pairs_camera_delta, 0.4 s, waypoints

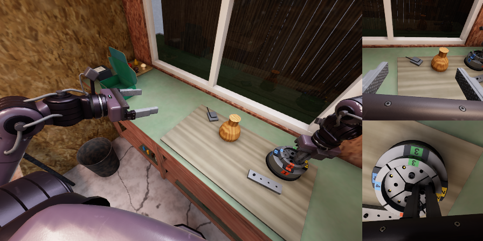R 488 159 578, -1 68 74, 95 23 -20, 8. L -117 -66 462, 78 -19 60, 58 58 -58, 110. Base. Camera 633, 0 -68 -74

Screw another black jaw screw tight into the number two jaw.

R: position x=+0 y=+0 z=+1 rotation rx=+0.0 ry=+34.9 rz=+37.6 grip=-8 | L: position x=+0 y=+0 z=+0 | base forward=+0 left=+0 turn_left=+0.0
